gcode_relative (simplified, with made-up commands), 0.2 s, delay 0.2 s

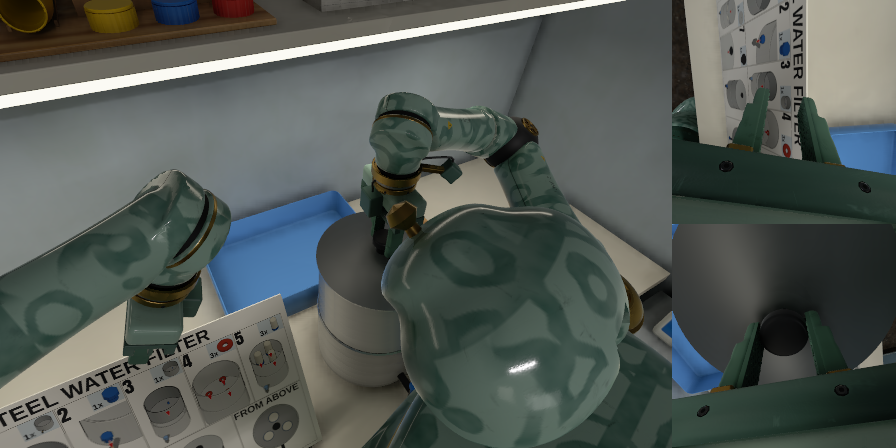R 357 -181 319, 1 -1 -100, -94 34 -1, 38. L 416 192 354, 26 33 -91, 88 -46 9, 28. Base. Camera 91 195 784, 51 -51 -69, -68 -73 3

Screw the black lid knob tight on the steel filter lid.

T1 G91 G1 X0.0 Y1.4 Z0.0 A0.0 B0.0 C0.0 S34.4
